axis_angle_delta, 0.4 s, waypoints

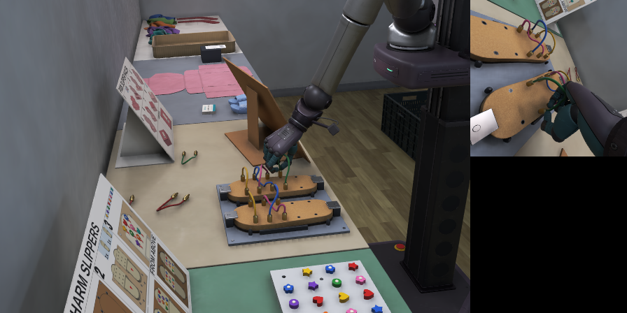R 508 185 53, 13 -23 -97, 86 50 0, 0, tips 18 35 107, 18 58 108, 6 43 74, -10 40 66, -22 39 60. Base. Camera 758 1440 689, -9 -90 -42, -99 12 -4

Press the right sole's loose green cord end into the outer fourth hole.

position: 0.0 0.0 0.0; gripper: 0.0; thumb: -0.1 0.3 -0.1; index: 0.1 -0.8 -0.1; middle: 0.0 0.0 0.0; ring: 0.0 0.0 -0.1; little: 0.0 0.0 0.0
base: 0.0 0.0 0.0
